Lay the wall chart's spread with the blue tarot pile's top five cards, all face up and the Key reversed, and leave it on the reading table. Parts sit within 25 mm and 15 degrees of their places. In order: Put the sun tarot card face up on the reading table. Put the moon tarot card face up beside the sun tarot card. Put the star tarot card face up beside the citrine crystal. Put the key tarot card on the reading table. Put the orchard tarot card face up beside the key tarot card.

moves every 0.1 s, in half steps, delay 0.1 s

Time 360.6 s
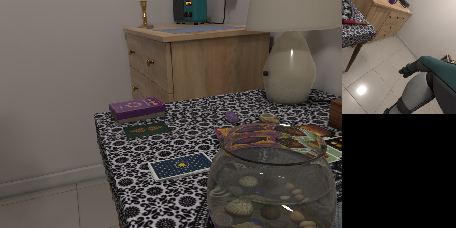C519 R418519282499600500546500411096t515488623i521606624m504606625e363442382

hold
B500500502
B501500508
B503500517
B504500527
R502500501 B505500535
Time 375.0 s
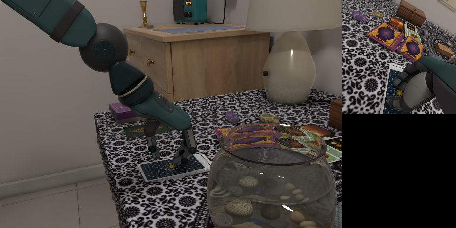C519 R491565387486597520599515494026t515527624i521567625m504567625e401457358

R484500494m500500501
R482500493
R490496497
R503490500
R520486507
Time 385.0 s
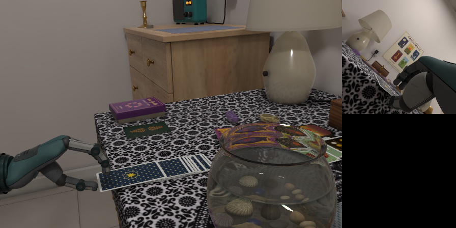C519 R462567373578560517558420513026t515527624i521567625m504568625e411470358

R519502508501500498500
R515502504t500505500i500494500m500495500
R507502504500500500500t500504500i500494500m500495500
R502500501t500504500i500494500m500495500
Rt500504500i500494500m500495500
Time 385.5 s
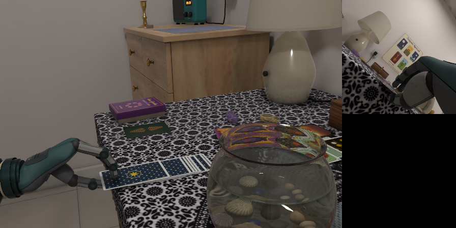C519 R465568374579559517558419513011t515533624i521559626m504560625e412471358

Rt500505500i500494500m500495500
Rt500505500i500494500m500495500
Rt500505500i500495500m500495500
R500498500t500499500i500498499m500495500
R502488501t500505498i500495498m500499499
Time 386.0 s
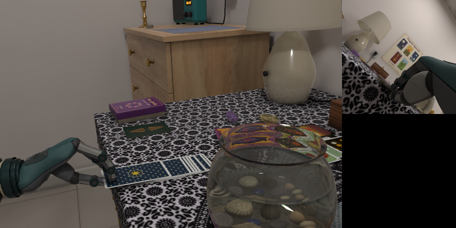C519 R465567374579559517558419513003t515536625i521554627m504554626e411471358

R502476501t501510496i499493497m500499498
R506458502t501515495i499495497m500500498
R510444503t501513496m500499499
R515436504i500496498
R516434506t502510497i500496498
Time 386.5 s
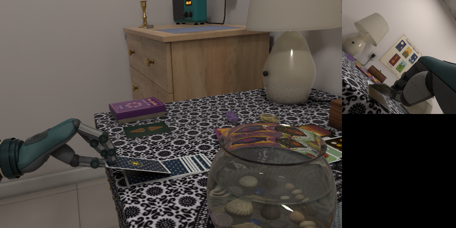C519 R467556375579559517557419513000t515539624i520549625m504553624e403459357

R516436506m501498499
R512444505500500500500
R506456502
R502468501
R500482500
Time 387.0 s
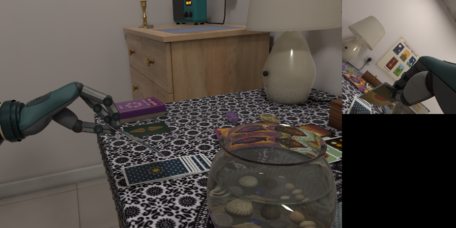C519 R469542376579559518558419513000t515540624i521549625m505553624e391448354

hold
hold
hold
R502492504482498500500
R502482510460496500500
R506476521441492502500
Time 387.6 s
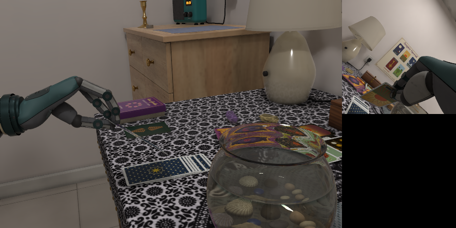C519 R470540376579560513557421521000t515540624i521549625m505553624e387445354

R511476530426486503500
R518478541422480502500t502509497i500498498m500497498
R521480549422476502500
R526484556422472502500
R526486562424468504500
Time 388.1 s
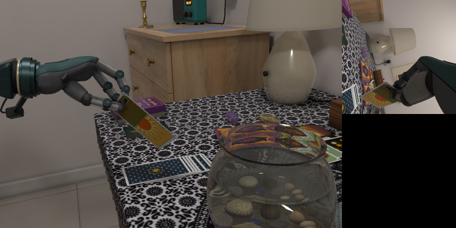C519 R474535385579559483550455574000t515539624i521549625m505553624e375439355

R528490566425466502500
R531494568428462502500
R533498572429460503500
R533500572431456502500
R535500574432454500500
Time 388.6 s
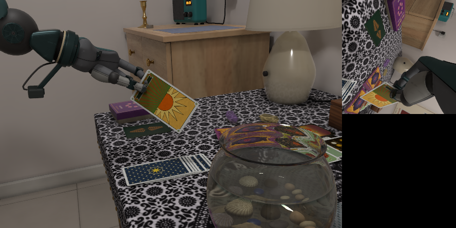C519 R483532402586544475519518596000t515539624i521549625m505553624e377441360

R536502575433452501500
R535504577435450503500
R536506575438446502500
R539508575441444502500
R540510573442442503500
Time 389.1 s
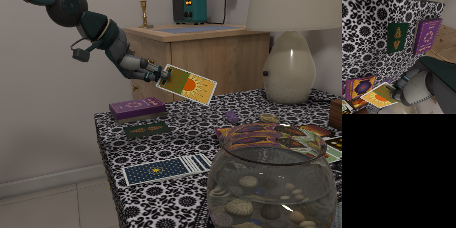C519 R494533422594535494478571567000t515539624i521549625m505553624e387450371

R542516575446440504500
R543522573449438504500
R541530566456442505500
R534536555464450506500
R524540536478466505500t503509497i500498499m500497499
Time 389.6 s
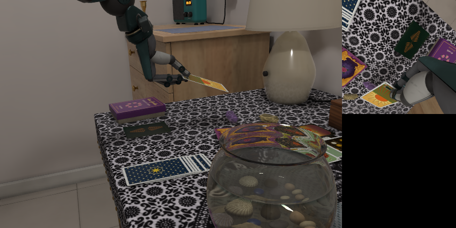C519 R505540442586544526453588508000t515539624i521549625m505553624e402472383

R514540520489482501500
R506524508496492499500
hold
hold
hold
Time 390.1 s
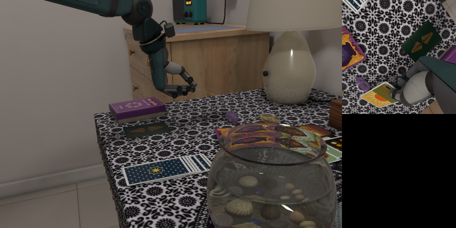C519 R507547446581548534451587495000t516539624i521549625m505553624e405479386

B501500500
B509500500
B523500500
B538500500
B549500500
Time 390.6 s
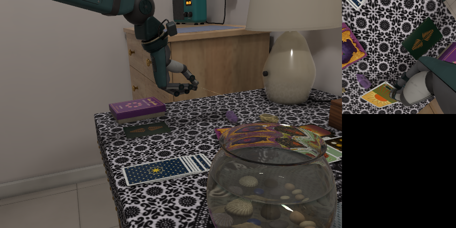C519 R511546451581547534451587495000t516539624i521549625m505553624e411479392

B555500500
B555500500
B549500500
B539500500
B525500500
